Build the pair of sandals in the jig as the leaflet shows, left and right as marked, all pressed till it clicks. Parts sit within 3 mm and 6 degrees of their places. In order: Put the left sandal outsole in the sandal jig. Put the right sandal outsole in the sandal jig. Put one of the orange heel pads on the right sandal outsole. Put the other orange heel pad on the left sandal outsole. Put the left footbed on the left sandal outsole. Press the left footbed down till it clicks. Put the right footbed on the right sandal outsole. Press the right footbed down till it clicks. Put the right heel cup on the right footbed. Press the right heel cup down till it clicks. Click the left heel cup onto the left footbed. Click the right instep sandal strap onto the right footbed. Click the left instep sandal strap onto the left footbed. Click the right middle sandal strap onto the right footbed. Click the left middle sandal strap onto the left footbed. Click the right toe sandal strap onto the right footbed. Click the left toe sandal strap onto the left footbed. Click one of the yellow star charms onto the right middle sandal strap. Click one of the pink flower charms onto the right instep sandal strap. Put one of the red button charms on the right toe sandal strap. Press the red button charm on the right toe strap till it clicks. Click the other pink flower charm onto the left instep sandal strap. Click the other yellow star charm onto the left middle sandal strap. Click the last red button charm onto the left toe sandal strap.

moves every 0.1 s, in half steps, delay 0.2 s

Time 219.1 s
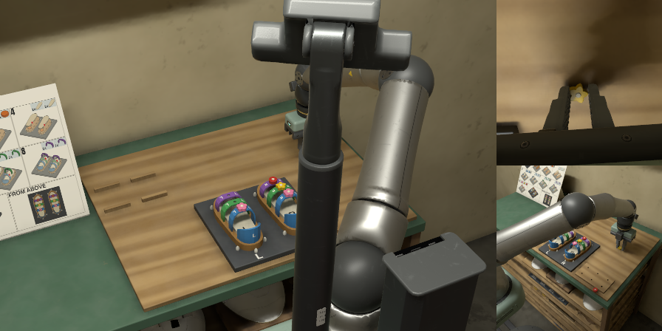C538 R535782624500600501589499545020e571685550

hold
R500474500
R499450498
R491442488
R478452472
R457462444499500498500
R440470418499502498500
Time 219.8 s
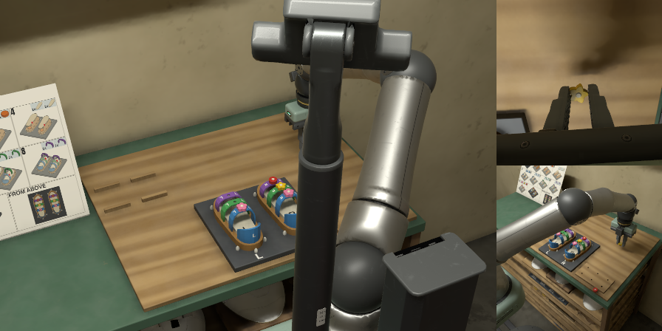C538 R534772622500600501589499545020e571677546

R426472404
R424472399497500499500
R423472397
R422470397497500499500
R422472397
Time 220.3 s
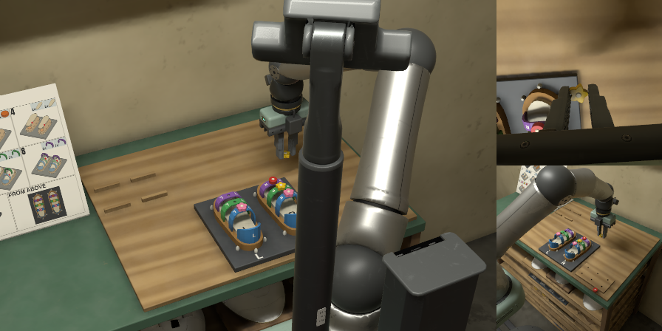C538 R516764598502600501589498545020e564660535

R422476399e467460464
R428492403497502499500
R437510415
R454520443
R475520469
